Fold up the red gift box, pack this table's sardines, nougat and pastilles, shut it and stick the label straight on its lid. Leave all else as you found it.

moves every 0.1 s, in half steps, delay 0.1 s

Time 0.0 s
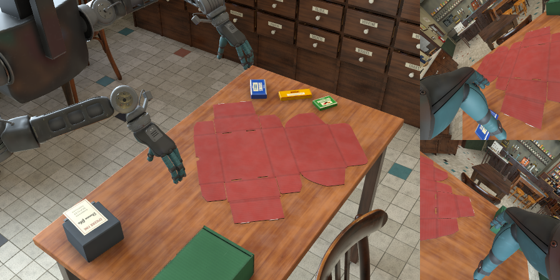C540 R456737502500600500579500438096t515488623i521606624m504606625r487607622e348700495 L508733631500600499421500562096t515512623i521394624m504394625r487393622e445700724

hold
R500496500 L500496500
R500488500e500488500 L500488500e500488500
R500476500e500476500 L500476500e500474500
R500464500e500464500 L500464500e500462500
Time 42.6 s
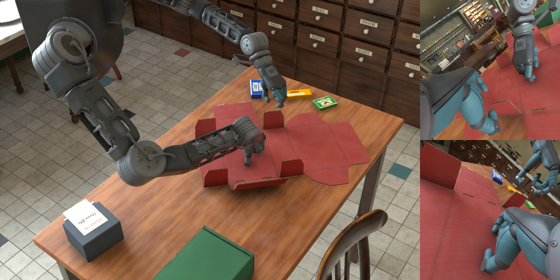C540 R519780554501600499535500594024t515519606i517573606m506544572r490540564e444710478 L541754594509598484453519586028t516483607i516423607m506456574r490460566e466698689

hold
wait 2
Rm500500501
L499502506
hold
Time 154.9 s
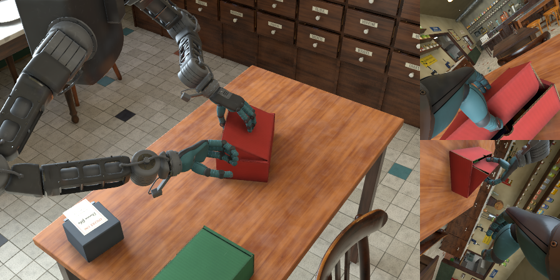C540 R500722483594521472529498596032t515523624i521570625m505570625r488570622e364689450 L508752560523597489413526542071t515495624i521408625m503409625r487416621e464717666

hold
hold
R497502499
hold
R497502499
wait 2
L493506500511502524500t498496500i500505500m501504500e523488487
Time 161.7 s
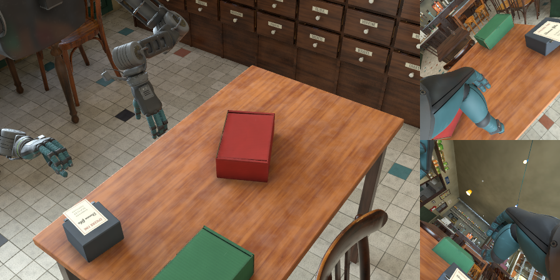C540 R386735499564550441544414475032t515523624i521570625m505570625r488570622e259701538 L438740553490599514440483578082t515502624i520404625m504405625r487405621e455710650

R476538498523520504500e499506513
R480530498517516503500e499504511
R487522499511510504500e501502507
R493512501505506503500e500502504
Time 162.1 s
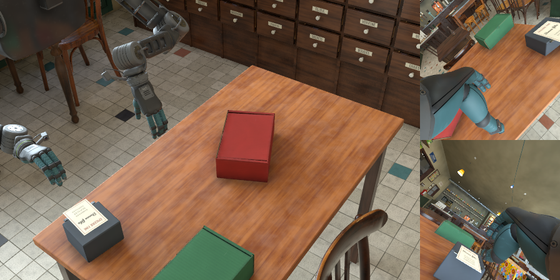C540 R381743499554560441541420457032t515523624i521570625m505570625r488570622e259701540 L438740553490599514440483578082t515502624i520404625m504405625r487405621e455710650

R497504501502502501500
hold
hold
hold
hold
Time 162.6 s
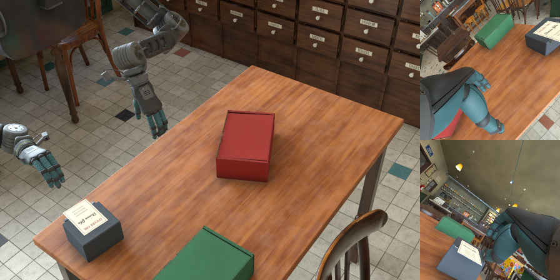C540 R380744499553561442541421455032t515523624i521570625m505570625r488570622e259702540 L438740553490599514440483578082t515502624i520404625m504405625r487405621e455710650

R503498499
hold
R503500499
hold
hold
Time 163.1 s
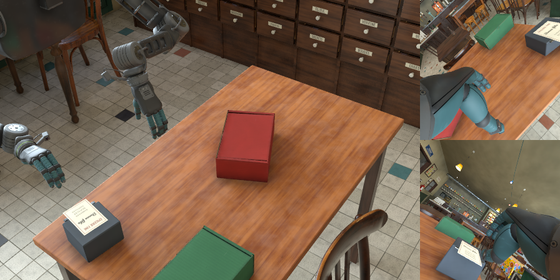C540 R381744499553561442541421455032t515523624i521570625m505570625r488570622e259702540 L438740553490599514440483578082t515502624i520404625m504405625r487405621e455710650

hold
R512532495498500499500t500504500i500496500m499496500r500495500 L541500516498508499500t500494500i501506500m500505500r500505500
R524564490497500496500 L585500532495518497500
R532574488496500495500t500504500i500496500r500495500 L611500544493522496500t500494500i500505500m500505500r500505500
R528562483496500495500t500503500i500496500m500496500r500495500 L609500543492522498500t500494500i500506500m500505500r500505500
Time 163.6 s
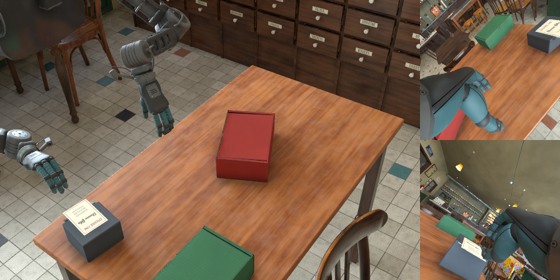C540 R384753498554560441540420456025t515526624i521566625m504567625r488566622e265709541 L450740557492599512447486583072t515497624i521410625m504409625r487409621e459706661

R521538475t500503500i500496500m500496500r500495500 L602502539494522499500t500494500i500506500m500505500r500505500
R520518472t500503500i500496500r500495500 L602502539494522499500i500505500m500505500r500505500
R523506476500500500500t500503500i500496500m500496500r500495500 L605502538492522498500t499495500i500505500m500505500r500505500
R519502478t500503500i500496500m500496500r500495500 L606502541492522498500t499495500i500505500m500505500r500505500
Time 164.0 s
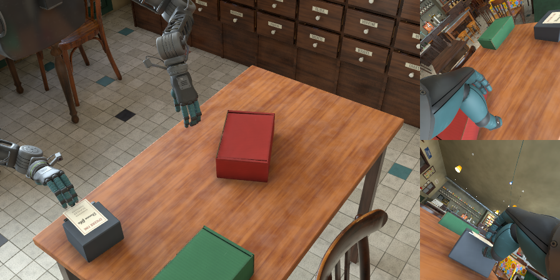C540 R389760492555558440539418457018t515530624i521562625m504563625r488560622e271714540 L472740565495600507461491591060t515491624i521416625m504415625r487415621e462700675

R512500486t500503500i500496500m500496500r500495500 L604502540494522499500i500505500m500505500r500505500
Rt500498500i500496500m500496500r500495500 L604500540495520497500t500496500i500505500m500505500r500505500
Ri500496500m500496500r500495500 L602502539493520496500t500496500i500505500m500505500r500505500
Ri500495500m500496500r500496500 L602502539492522498500t500496500i500505500m500505500r500505500
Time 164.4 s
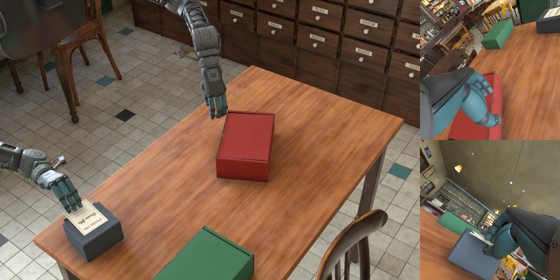C540 R391760490555558439539418457011t515531624i521557625m504558625r488554622e272715539 L494740573498600503475497597049t515486624i521422625m504421625r488421621e464694682

Ri500495500m500496500 L604502540494522499500t500496500i500505500m500505500r500505500
Ri500495500m500496500 L605500538494522499500t500496500i500505500m500505500r500505500
Ri500500499m500496500 L602500539493524496500t500496500i500505500m500505500r500505500
Rt500505500i500498499m501500500r500497500 L594500537493522496500t500496500i500505500m500505500r500505500
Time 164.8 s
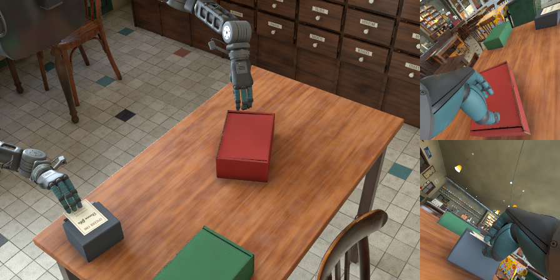C540 R391760490555557439539418457009t515529624i521553626m504553625r488551622e272715539 L516740581499600497490503599038t515481624i521428625m504428625r488427622e466692679

Rt501508498i499496498m501500499 L560502524497514498500t500496500i500505500m500505500r500505500
L523500508t500496500i500505500m500505500r500505500
Rt500506499i500495499m500498500r500498499 Lt500496500i500505500m500505500r500505500
Rt500505499m500498500r500497498 Lt500496500i500505500m500505500r500505500
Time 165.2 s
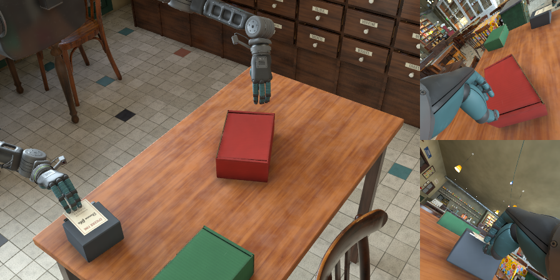C540 R391760490555557439539418458003t516534623i521551625m505553624r488550623e272715539 L527740585500600495498505600027t515477624i521435625m504434625r488433622e467692675

Rt500506499i500495499 Lt500496500i500505500m500505500r500505500
Rt500508498i499494498m500498499 Lt500496500i500505500m500506500r500505500
Rt501510497i499493497m500497498 Lt500495500i500505500m500506500r500505500
Rt501511497i499492497m500496498 L501500498t500495500i500505500m500506500r500505500
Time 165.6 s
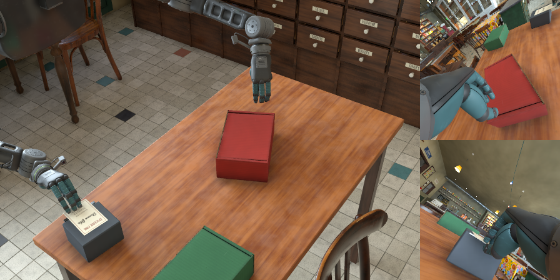C540 R391759490555557439539418458002t515534624i521551625m504552625r487549622e272715539 L527740585500600495498505600016t515472624i521441625m504440626r488439622e467692675

Rt501512497 Lt500495500i500505500m500506500r500505500
Rt501512496i499491496 Lt500495500i500505500m500506500r500505500
Rm500495498 Lt500495500i500505500r500505500
Lt500495500i500504500r500504500
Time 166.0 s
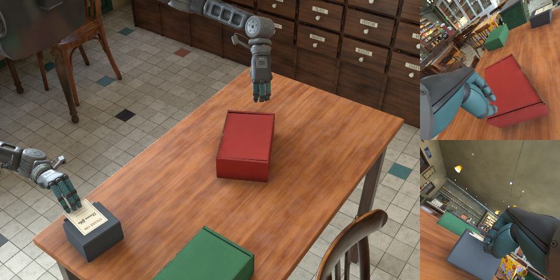C540 R391759490555557439538418458001t515535624i521550625m504552625r487549622e272715539 L527740585500600495498505600004t515466624i521446626m504448626r488446622e467692675

R500494500500500500500 Lt500495500r500503500
R501474498499500497500 Lt500495500
R502456497497500496500 Lt500495500
R502448497496500495500e488486489 Lt500497499i500503499m500501499
